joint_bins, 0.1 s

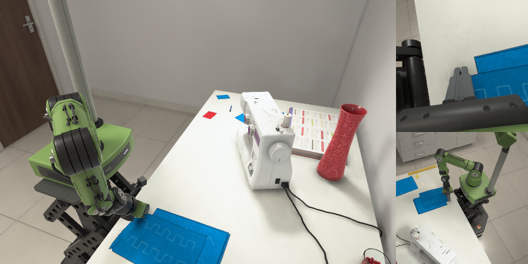R joints 41 73 2 129 -26 0 50, 251 -9 19, 5 58 -82, 100 -9 0, 1. Torso joints 260. Camera 656 -521 788, -29 77 -56, 94 35 0

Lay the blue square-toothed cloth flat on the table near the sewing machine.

128 126 128 129 128 129 128 0 128
